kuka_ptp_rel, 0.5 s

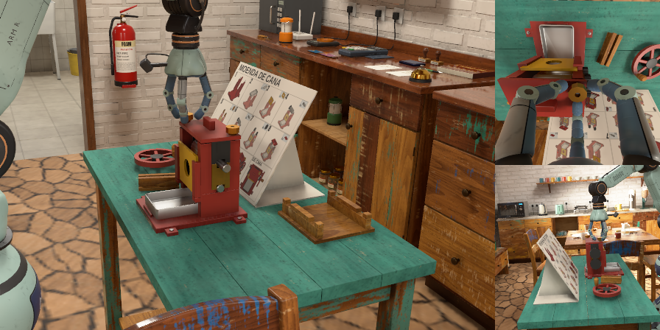R joints -27 11 98 -5 63 -32, 404 204 211, 0 0 -100, 47 88 0, 36, tips 0 -26 147, 23 13 146, -22 13 147. Torso joints 206. Base. Camera 27 -997 540, 38 86 -34, 92 -40 2

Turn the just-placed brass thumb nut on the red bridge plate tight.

PTP_REL {A1 0.03, A2 -0.19, A3 0.27, A4 0.01, A5 -0.37, A6 -63.78}
GRIP(36.5)
